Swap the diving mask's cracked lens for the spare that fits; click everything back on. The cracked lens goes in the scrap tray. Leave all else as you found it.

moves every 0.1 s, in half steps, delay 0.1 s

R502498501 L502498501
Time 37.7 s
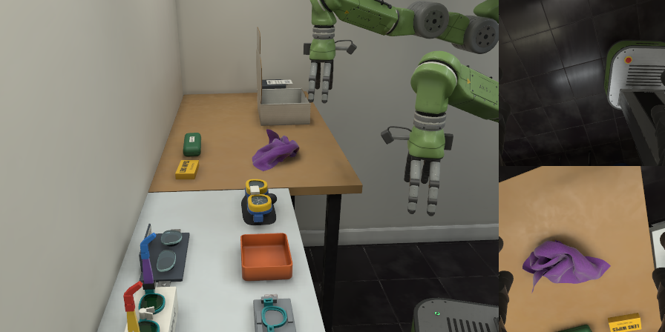C524 R550583570500600500474500403126t518426647i518574647m482574647r482426647e625536585 L589613469500600500526500597126t518574647i518426647m482426647r482574647e657571499

hold
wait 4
B501501500
B504506501
B509514501
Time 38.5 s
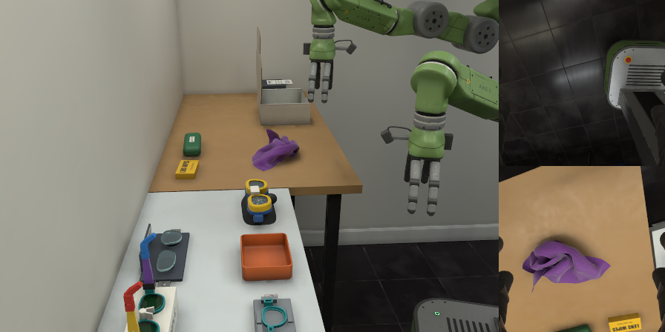C524 R550582569500600500474500403126t518426647i518574647m482574647r482426647e624536584 L589612468500600500526500597126t518574647i518426647m482426647r482574647e657571498

B514522502
B519530502
B524537503
B528544504
B531549505
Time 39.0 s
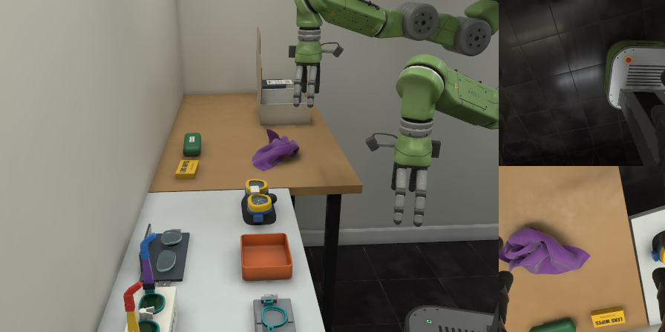C524 R534583554500600500475500403126t518426647i518574647m482574647r482426647e608536569 L575613453500600500525500597126t518574647i518426647m482426647r482574647e642571484

B534553505
B536556504
B537558505
B537559505
B537558505
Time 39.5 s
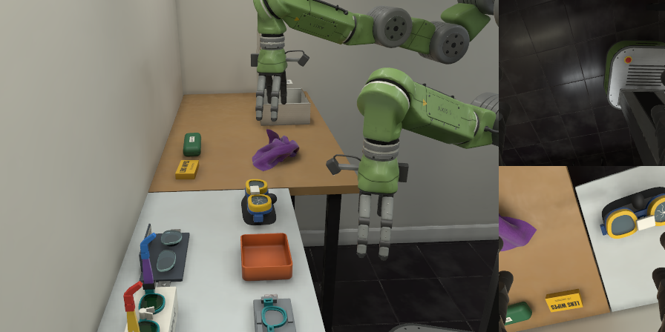C524 R508583526500600500477500403126t518426647i518574647m482574647r482426647e582536543 L550613426500600500523500597126t518574647i518426647m482426647r482574647e617571458

B536557505
B534554505
B532550504
B529544504
Le495518497 B525539503
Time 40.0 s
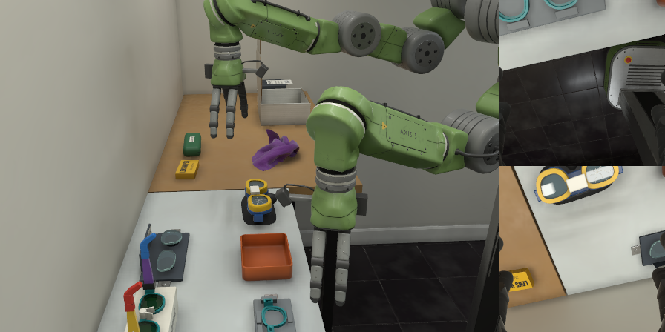C524 R483583500500600500479500402126t518426647i518574647m482574647r482426647e558536519 L527613401500600500521500598126t518574647i518426647m482426647r482574647e594571434

B520532503
B516525502
B511517502
B506509501
R508498506
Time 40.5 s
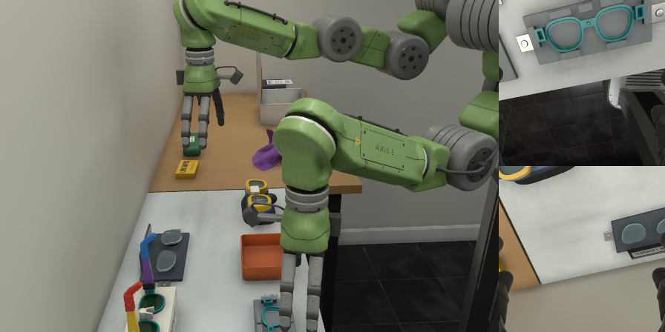C524 R473583489500600500479500402126t518426647i518574647m482574647r482426647e547536508 L518613390501600500521500598126t518574647i518426647m482426647r482574647e585572424

hold
hold
hold
hold
hold
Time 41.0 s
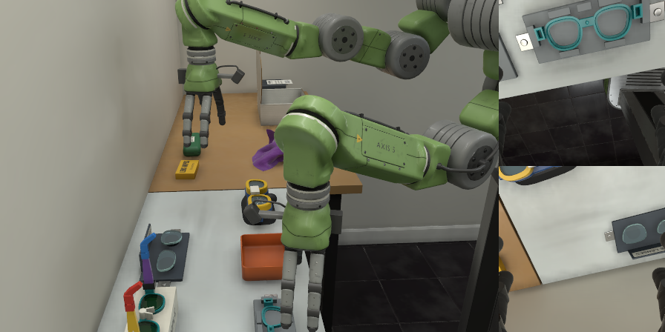C524 R474583490500600500479500402126t518426647i518574647m482574647r482426647e547536508 L518613391500600500521500598126t518574647i518426647m482426647r482574647e584572424

hold
hold
hold
R508500506500498500500 L500496506500504500500t500499500i500501500m500501500r500499500
R513508511501488504500t500506500i500494500m500494500r500506500 L477498523500524500500t500494500i500506500m500506500r500494500
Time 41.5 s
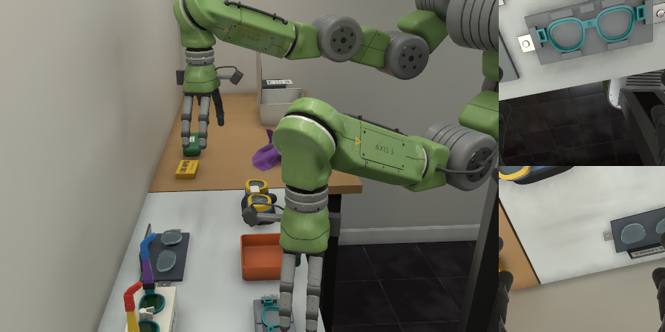C524 R474583490500600500480500402126t518426647i518574647m482574647r482426647e547536508 L518613391500600500522500598126t518574647i518426647m482426647r482574647e584572424

R517520518500476506500t500512500i500489500m500489500r500511500 L452500544500548500500t500488500i500512500m500512500r500488500
R520526521500466508500t500511500i500489500m500489500r500511500 L437500563500574500500t500489500i500512500m500512500r500488500e462496498
R523526523500462508500t500509499i500489499m500489499r500511499 L433498572501594502500t500491500i500511500m500511500r500489500e459490503
R523524523500460508500t500506500i500489500m500489500r500511500e517528508 L440496575501604502500t500494500i500511500m500511500r500489500e460492507
R522522521498460509500t500505500i500489500m500489500r500511500e513508509 L450496574501604502500t500495500i500510500m500510500r500490500e461500509
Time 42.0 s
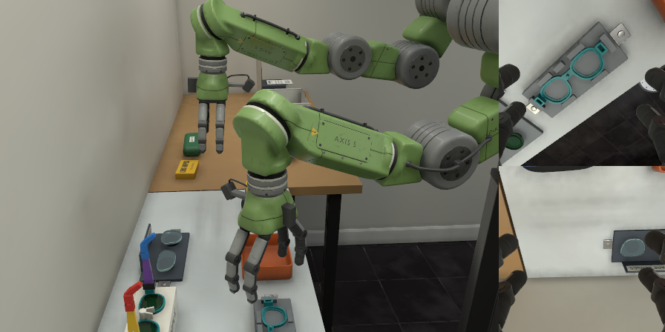C524 R478589494493600499510500401099t518441647i518557647m482557647r482443647e555548512 L502613406501600500580500560099t518559647i518443647m482443647r482557647e574571424

R522518519497460511500t500505500i500495500m500495500r500505500 L458498572501604502500t500495500i500504500m500504500r500496500e466498512
R522520519497460511500t500507500i500496500m500496500r500504500 L463498570501606502500t500493500i500503500m500503500r500497500
R520518519498460509500t500508500i500496500m500496500r500504500 L470498571501606502500t500499500i500509500m500509500r500491500
R517518518496460507500t500507500i500482499m500482499r500518499 L474498570502604501500t500484500i500532496m500532496r500468496
R517518516496462507500t500498500i500499500m500499500r500501500 L479498568502604499500t500499500i500499500m500499500r500501500e478496517
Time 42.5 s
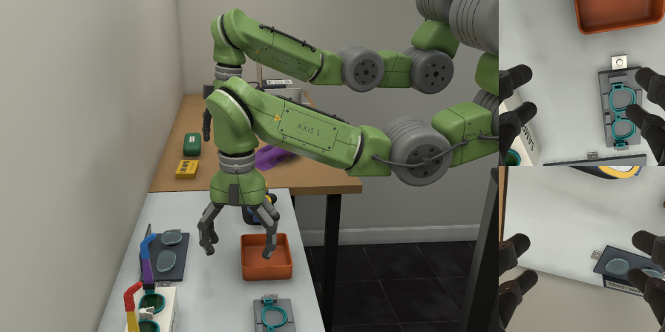C524 R483594499486599492546500411078t518452647i518546647m482546647r482454647e564557516 L492613425500600500594500467074t518550647i518459647m482459647r482541647e566572428

R515518517496462507500t500501500i500502500m500502500r500498500e511514509 L484498569500604500500t500500499i500491500m500491500r500509500e481494520
R517518516494460508500i500507500m500507500r500493500e508502508 L489498572501604502500e483500521
R517518518492460508500t500502500 L491498571501606502500e483502521
R519516517492460508500 L495498572500606500500
R517516518493460506500 L499498573500604500500
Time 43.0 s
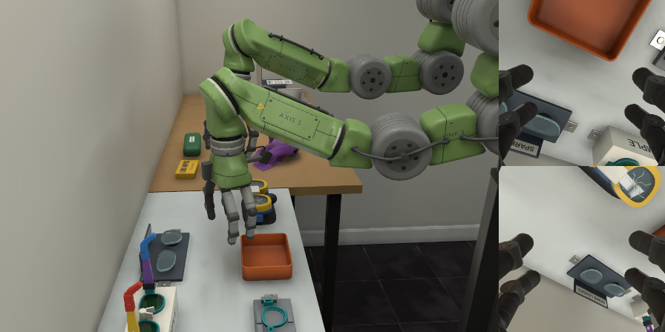C524 R487599503483597481575500434080t518452647i518548647m482548647r482452647e571562521 L488613444500600499525499403083t518550646i518451647m482451647r482549647e562571434

R515516517493460504500 L502498574502604499500i500499500m500499500r500501500e488502524
R515520517493460504500 L505500578502604499500e490494525
R517520518491460505500e501506510 L508498581500606500500e491498527
R517520518491460505500e503498510 L512498582501604502500e492504529
R518520520490460503500 L518498588502604501500e494500533
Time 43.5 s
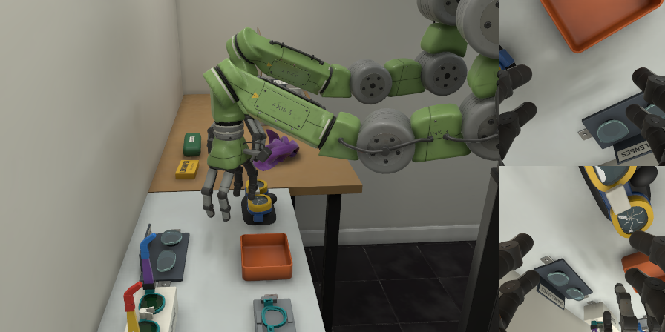C524 R490605507489594469594500466080t518452647i518548647m482548647r482452647e573565526 L489613465500600499434500425083t518550646i518450647m482450647r482550647e559572441

R518520520490462503500 L522498596502604499500
R520522519490462503500 L526498601500596500500
R520526521492462500500 L524498601500582500500
R520524521492466500500 L523500589502548499500
R517520518494474500500 L517500570502518501500
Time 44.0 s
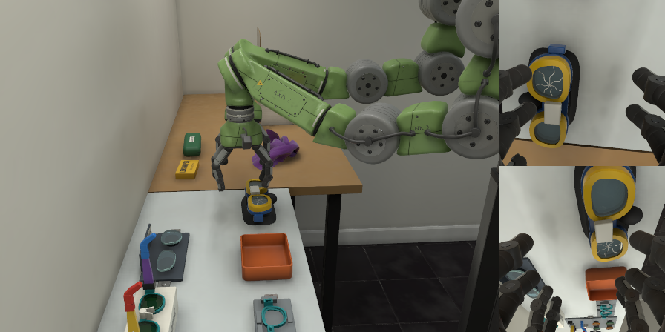C524 R495611512500591459600500501080t518452647i518548647m482548647r482452647e571566530 L495613491500600499400500492083t518550646i518450647m482450647r482550647e558571452

R511512509498486501500 L513498538
R506502500500496500500
hold
hold
hold
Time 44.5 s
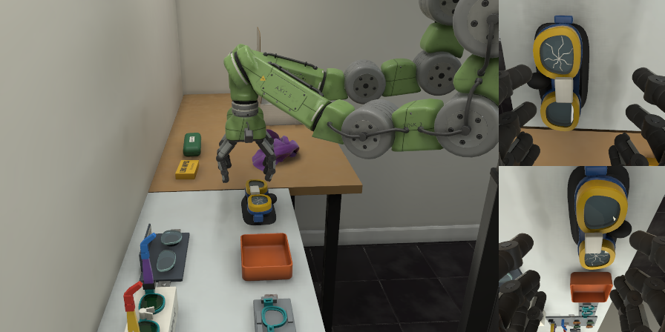C524 R497613513503591458600500507080t518452647i518548647m482548647r482452647e571567531 L496613496500600500400500494083t518550646i518450647m482450647r482550647e558571454

hold
hold
hold
hold
hold
Rt500499500i500501500m500482500r500518500
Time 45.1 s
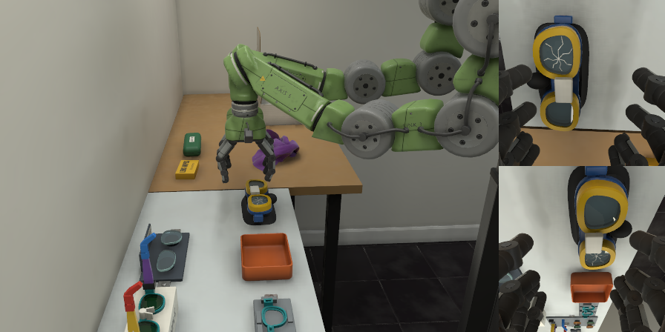C524 R497613514503591458600500507080t518452647i518548647m482548647r482452647e571567531 L496613496500600500400500493083t518550646i518450647m482450647r482550647e558571454

Rm500480500r500520500
Rm500481500r500519500
Ri500501500m500486500r500514500
hold
hold
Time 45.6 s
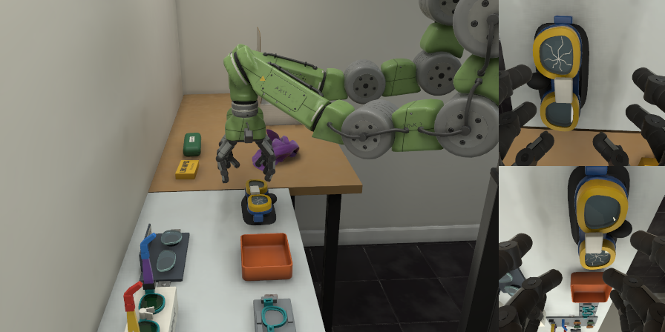C524 R497613514503591458600500507082t518451647i518549647m482524647r482476647e571567531 L496613496500600500400500493083t518550646i518450647m482450647r482550647e558571454

hold
hold
hold
Li500501500m500519500r500481500
Lm500520501r500479500
Lm500519501r500480500
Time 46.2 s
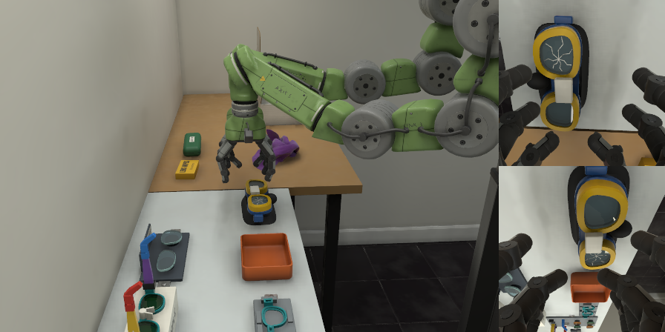C524 R497613514503591458600500507082t518451647i518549647m482522647r482478647e571567531 L496613496500600500400500493083t518550646i518451647m482463647r482537647e558571454

Lm500517500r500488500
Lm500514499
hold
hold
hold
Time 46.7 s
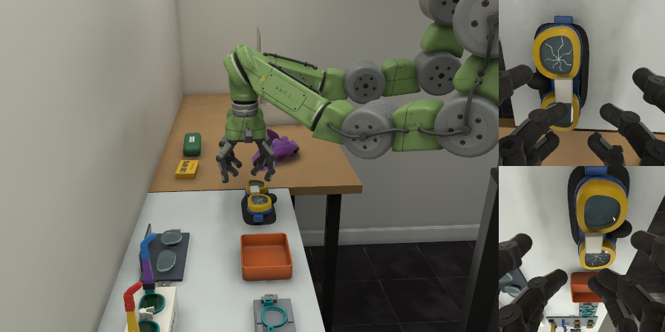C524 R497613514503591458600500507082t518451647i518549647m482522647r482478647e571567531 L496613496500600500400500493083t518550646i518451647m482481647r482525647e558571454

hold
R521506507 L522506506
R537518513 L541518514
R532536512 L537536513
R518548505 L519552507
R507554502 L506558500
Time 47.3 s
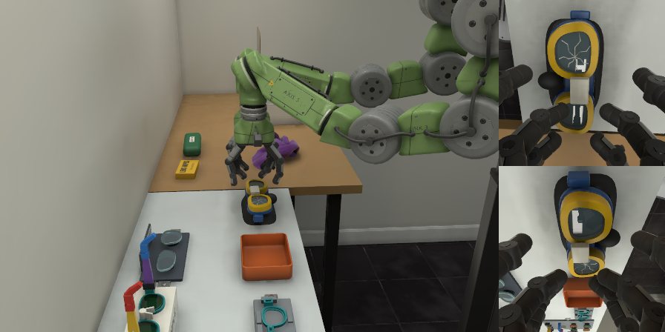C524 R502618516503591458600500506082t518451647i518549647m482522647r482478647e577571531 L502619499500600500400500493083t518550646i518451647m482482647r482525647e562576453

R500546500 L499548498
R499532498 L495532497
R501518498 L496516499500500500500
R504512499 L499504498
R504516499m500498500 L502502499
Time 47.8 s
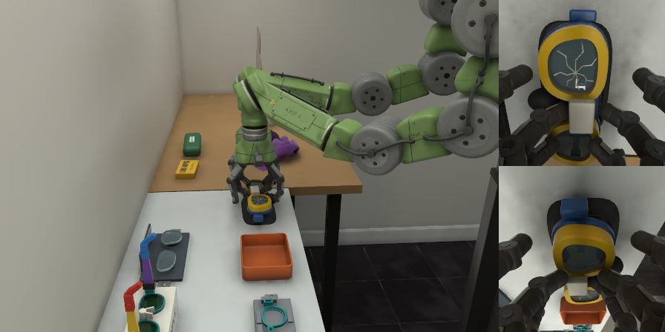C524 R502627516503590457600500507082t518451647i518549647m482522647r482479646e577575531 L502628499500600500400500493083t518550646i518451647m482482647r482525647e562579453

Rm500497500r500499500
Rm500496501r500499501
Rr500499501 L498500499
Rm500495502
Rm500494501r500498502
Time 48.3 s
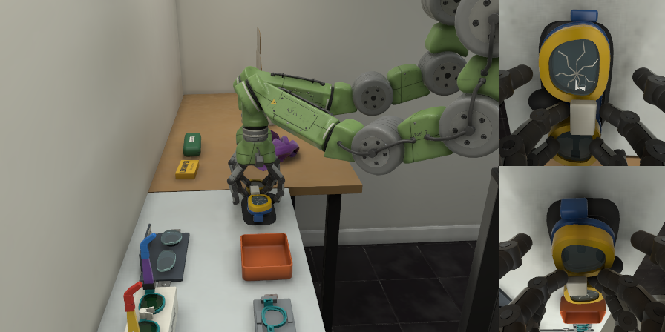C524 R502627516503590457600500507082t518451647i518549647m482522646r482479646e576574531 L502629499500600500400500493083t518550646i518451647m482482647r482525647e562579453

hold
Rm500499499r500499500 Lm500519494r500486500
Lm500522490r500477492
Rr500499499 Lm500504499r500477491
Rm500497499 Lm500508499r500478490
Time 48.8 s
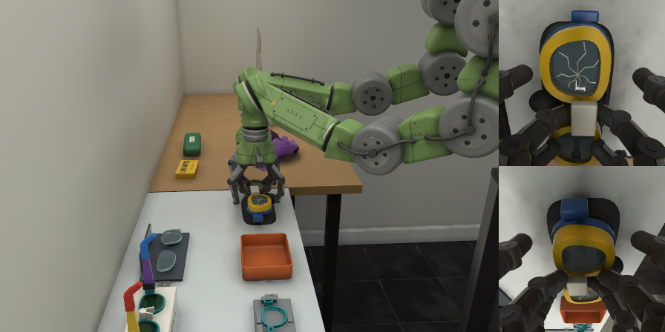C524 R502627516503590457600500507082t518451647i518549647m482523646r482479646e576575531 L502629499500600500400500493083t518550646i518451647m482487645r482516646e562579453

Rm500495500r500498501 Lm500521490r500478490
Rm500493502r500497502 Lm500522489r500479489
Lm500521489r500478489
hold
Rm500499500r500500501 Lm500517492
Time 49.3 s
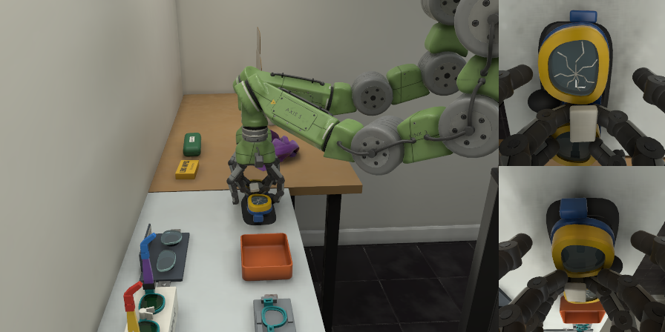C524 R502627516503590457600500507082t518451647i518549647m482521647r482478647e576574531 L502628499500600500400500493083t518550646i518451647m482488645r482513645e562579453

hold
Rr500501501
Rr500500501
Rm500496501r500498501 Lr500479489
R506518498m500494501r500497501 L502498499
R506526498 L502494499
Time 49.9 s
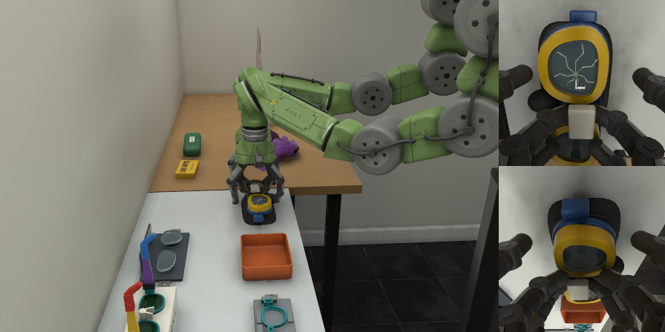C524 R502627516502590457600501507082t518451647i518549647m482523646r482480646e576575531 L502628498500600500400500493083t518550646i518451647m482488645r482513645e562579453

R506532498m500498500r500498500 L500490500
R506538498m500496501r500497501 L500488500
R506540498m500495501r500497501 L498492501
Rm500493503r500496503 L496492501r500480490
R506536498m500490503r500496504 L494488502
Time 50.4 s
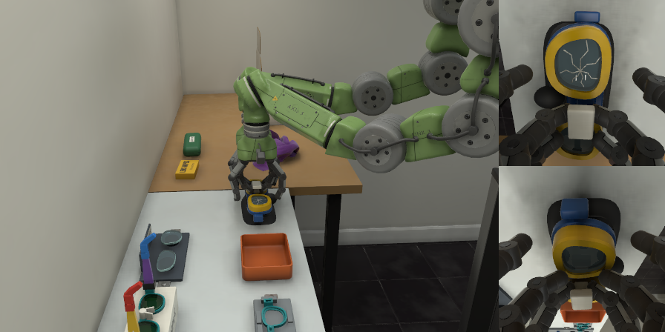C524 R502627516502590456600501507082t518451647i518549647m482523645r482479645e576575532 L503625498499600500400500493083t518550646i518451647m482487645r482513645e562578453

R506530498m500489502r500497504 L494482500
R504524499 L494476500
R503520497 L494470500
R503518497 L496474501
R503518497m500501498r500501498
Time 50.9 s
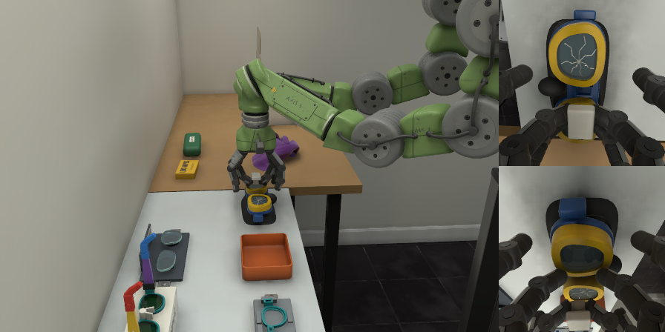C524 R502626516503590456600500507082t518451647i518549647m482520648r482478648e576574532 L502619499500600500400500493083t518550646i518451647m482487645r482513645e562575454

Rm500502497r500501497
Rm500504497r500500496
Rm500502497r500501497
Rm500499500r500500499 L484498500
R506510500m500497503r500500503 L455498502
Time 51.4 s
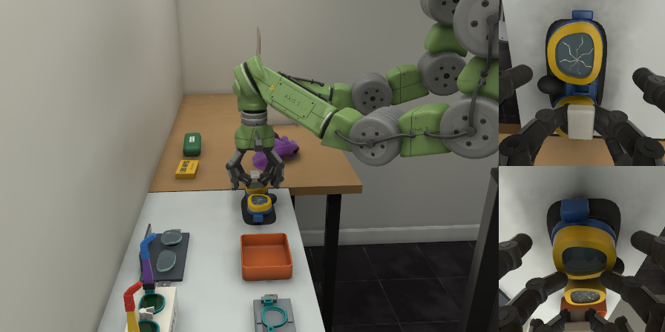C524 R502628516503590457600500507082t518451647i518549647m482523643r482479643e576575531 L500619498500600500400500493083t518550646i518451647m482487645r482513645e560574454

L426498504
L406500505
L408514505
Rm500499502r500500502 L424536504
Rm500498503 L451558503
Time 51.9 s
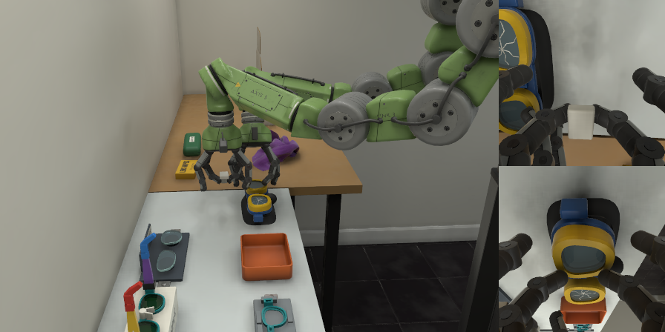C524 R502627516502590457600501507082t518451647i518549647m482523646r482479646e576575531 L479622500501600500400501493083t518550646i518451647m482487645r482513645e544568460

Rm500497503r500499503 L477572500
Rm500495503 L496572499
Rm500495502r500498502 L500558500
Rm500495501r500497500 L500536500
hold
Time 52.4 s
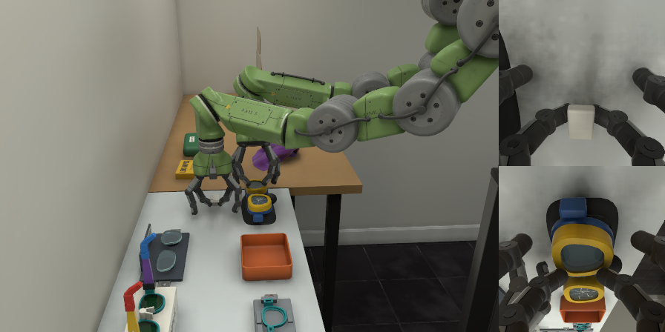C524 R502626516503590457600500507082t518451647i518549647m482520648r482479648e576574531 L476638500500600500400500493083t518550646i518451647m482487645r482513645e542571461

hold
Rm500502497r500501498
Rm500505497r500502497
Rm500507497r500503497
Rm500504498r500503499 L499502498
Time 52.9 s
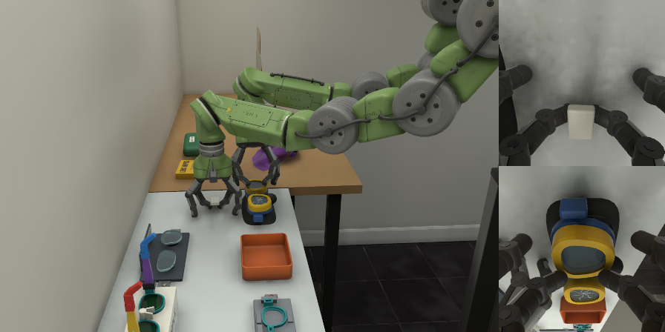C524 R502627516503590457600500507082t518451647i518549647m482524644r482479644e576575531 L476638500500600500400500493083t518550646i518450646m482487645r482513645e542571460

Rm500501501r500502501
Rm500496504r500501504 L502502499
Li500503501
Rr500498502 Li500504501
Rm500496502r500497501
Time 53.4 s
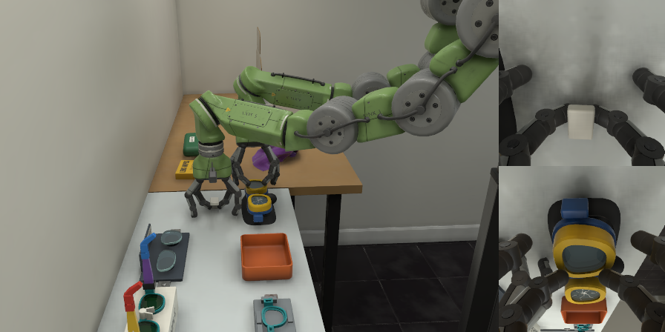C524 R502627516502590457600501506082t518451647i518549647m482522647r482479647e577575531 L476638500500600500400500493083t518550646i518451647m482487645r482513645e542571460

Rm500496502 Lm500497499r500501498
Rm500496502 Lm500487499r500514500
Li500501500m500489497r500524505
Rm500498501r500500501 Lm500487499r500524505
Li500500499m500487501r500525502
